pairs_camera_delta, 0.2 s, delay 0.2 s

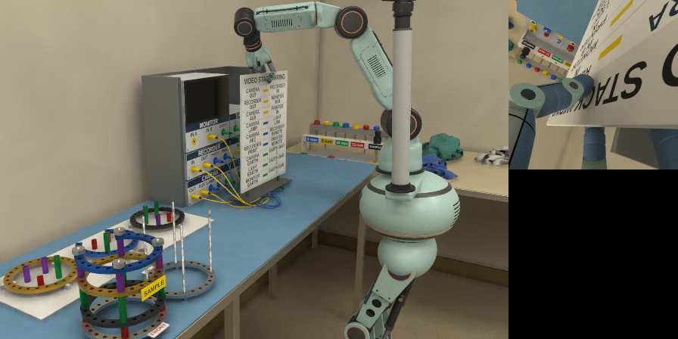R 46 -332 1760, 31 63 71, -86 -13 49, 3, tips 0 -8 145, 9 7 147, -8 6 147. Base. Camera 606, 0 -96 -28

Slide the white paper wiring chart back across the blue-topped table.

position x=+4 y=-28 z=-13 rotation rx=+0.0 ry=-0.5 rz=-0.2 grip=+5 thumb thumb_x=+0 thumb_y=+22 thumb_z=-16 index index_x=-3 index_y=-16 index_z=-6 middle middle_x=+3 middle_y=-16 middle_z=-6 | base forward=+0 left=+0 turn_left=+0.0
